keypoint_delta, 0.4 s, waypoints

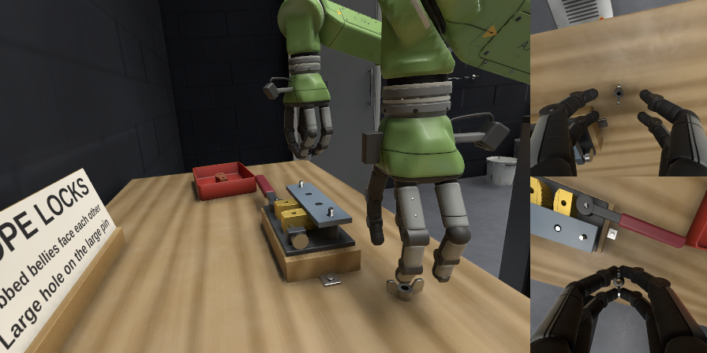R 79 115 595, 0 100 0, -51 0 86, 0, tips 18 -6 146, 18 7 147, -18 6 146, -18 -6 145. L 145 178 294, 0 100 0, -2 0 -100, 58, tips 19 37 147, 18 -37 147, -18 -37 146, -18 38 147. Base. Camera 1100, -2 27 96, 100 7 0

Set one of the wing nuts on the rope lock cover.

R478503428509500500493500498t500532477i500453460m500457464r500543465 L499500499500501496500500505i500500500m500500500r500501500 B500500500
